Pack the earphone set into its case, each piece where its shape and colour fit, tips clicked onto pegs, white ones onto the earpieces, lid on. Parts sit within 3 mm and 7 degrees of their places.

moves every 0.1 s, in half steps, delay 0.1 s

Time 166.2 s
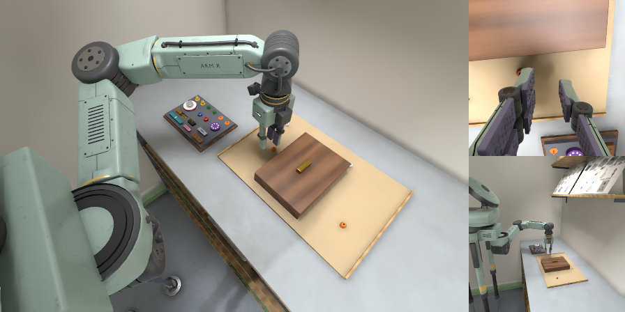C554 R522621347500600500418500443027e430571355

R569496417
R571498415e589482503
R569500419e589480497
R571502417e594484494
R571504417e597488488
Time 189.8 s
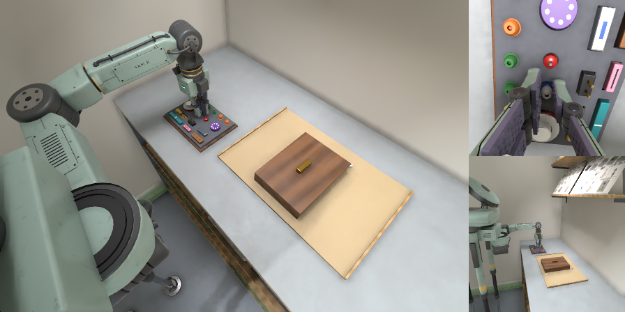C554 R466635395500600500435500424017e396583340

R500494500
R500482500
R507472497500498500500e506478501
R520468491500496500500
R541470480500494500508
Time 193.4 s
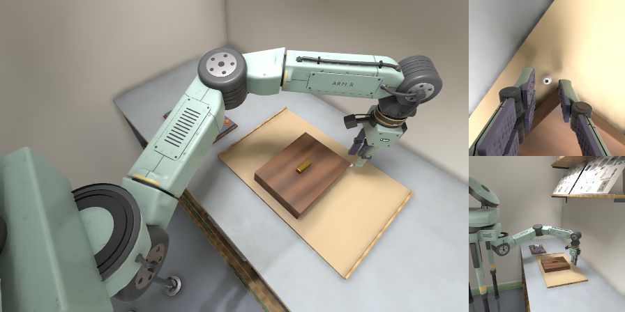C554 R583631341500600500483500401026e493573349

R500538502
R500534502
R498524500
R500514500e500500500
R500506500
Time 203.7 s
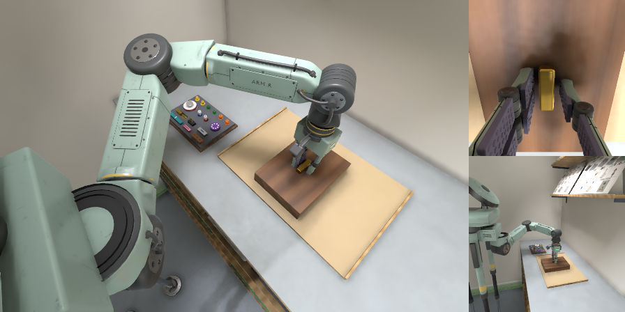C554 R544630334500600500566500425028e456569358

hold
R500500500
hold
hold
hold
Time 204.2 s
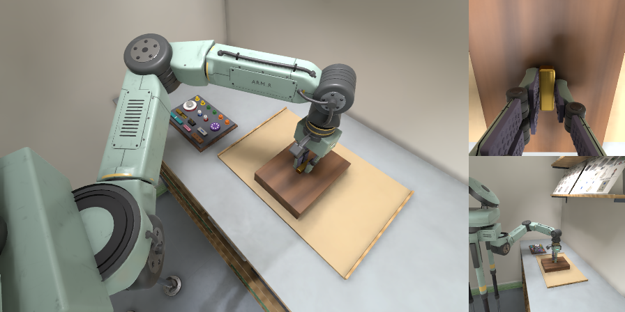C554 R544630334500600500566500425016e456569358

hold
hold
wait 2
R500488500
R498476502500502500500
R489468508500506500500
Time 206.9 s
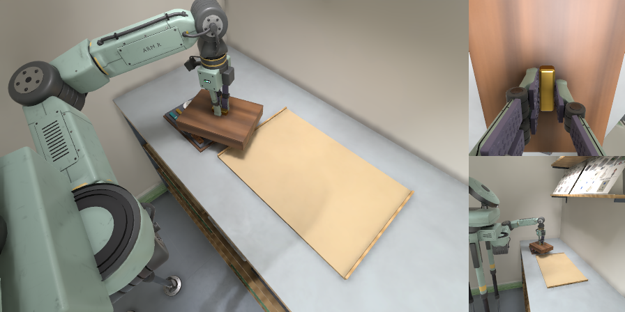C554 R482616380500600500452500412016e400572341

R437504545500534500500e476518486
R441508544500534502500e479518489
R448510537500530502500e483512489
R464514527502520500500
R480514515502512500500
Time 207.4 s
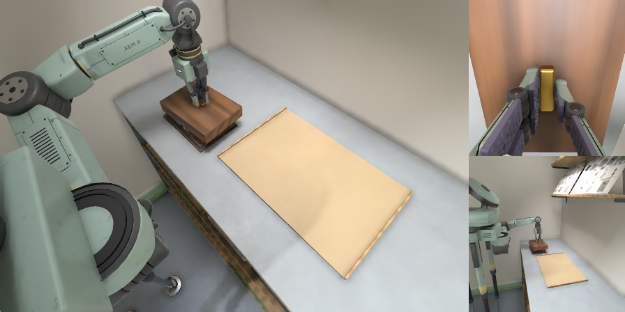C554 R467618390500600499430500429016e396576338

R491508507
hold
hold
hold
R502510498
R502520498
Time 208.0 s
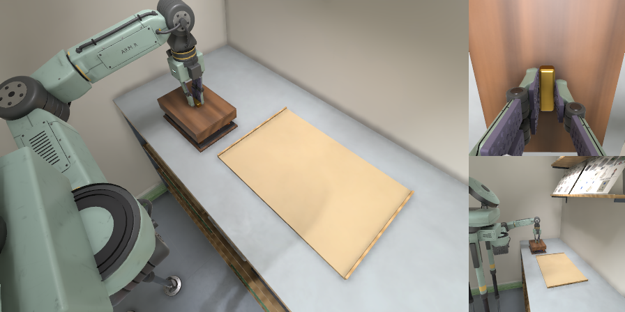C554 R465620392500600500426500433016e394578338

R500528498
R500528500
R500526500
R500522500
R500518500
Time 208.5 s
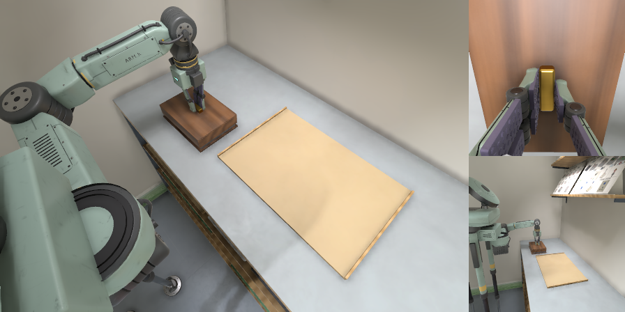C554 R465627392500600500426500433016e394582338

R500514500e496502497
hold
hold
R500504500
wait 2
R500502500
R500500500500500500510
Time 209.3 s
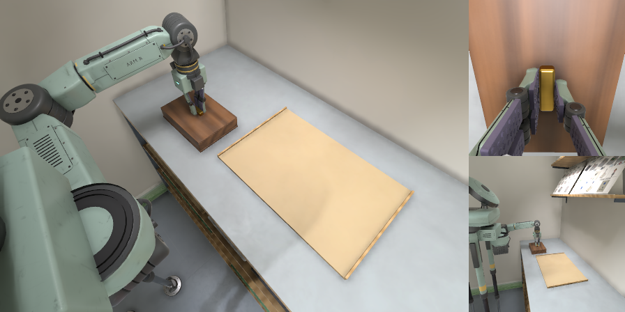C554 R465629392500600500426500433015e393582338

hold
hold
hold
R500498500500500500506
R500490500
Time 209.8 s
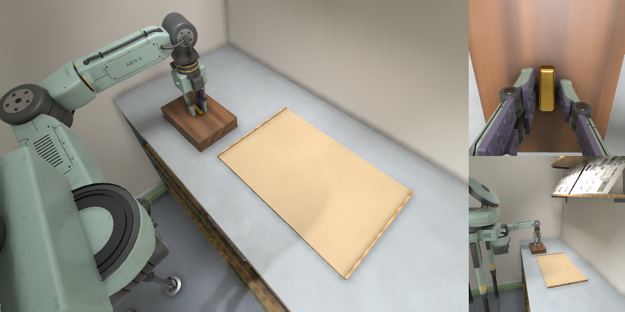C554 R465629392500600500426500433027e393582338

R500480498500500500531
R499468494
R498454486e497472492
R497440467e492434475
R495432449e487430466
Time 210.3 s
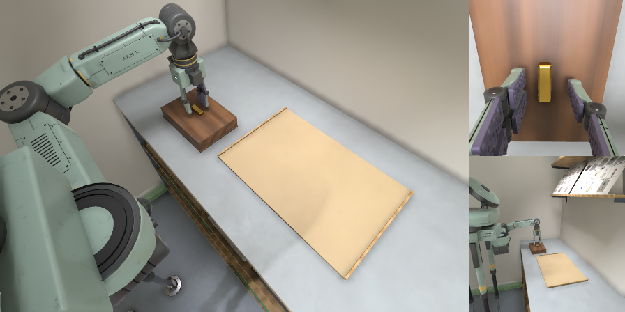C554 R465623390500600500426500432050e393579337

R494426434e481448463
R492424428e479462463
R491428424e480464461
R491434424e482468461
R494446432e483474465
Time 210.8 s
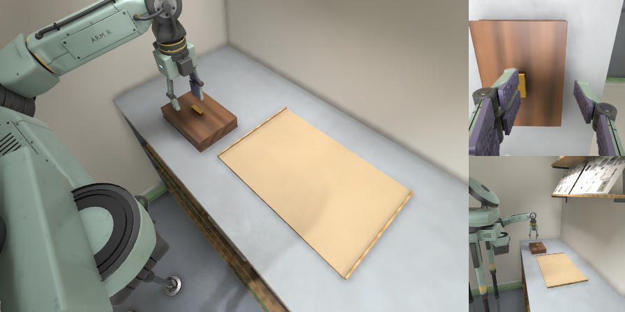C554 R463602371500600501426501433060e387563325

R495466449e489484476
R496492469e492496487
R498508486e495504495
R501510496
R500506500498500500500
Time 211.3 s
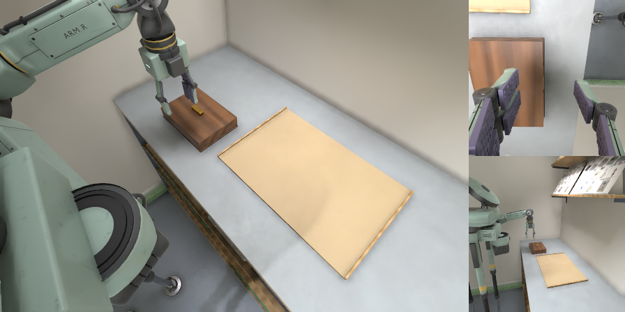C554 R462597362500600501426500433060e385561321

hold
hold
hold
hold
hold
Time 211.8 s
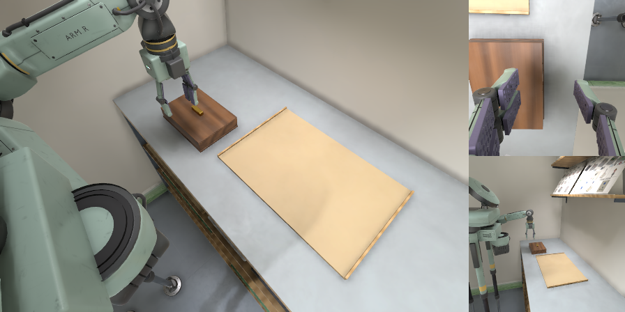C554 R462598362500600500426500433060e385562321

hold
hold
hold
hold
hold
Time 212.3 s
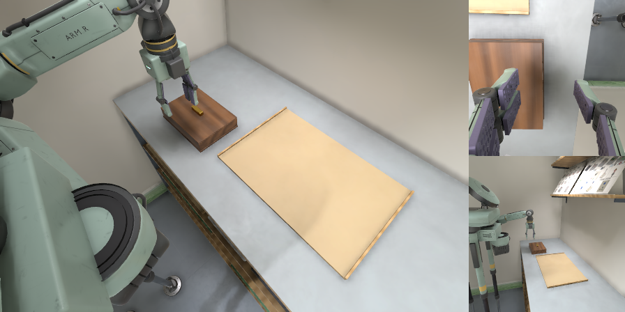C554 R462598362500600500426500433060e385562321

done
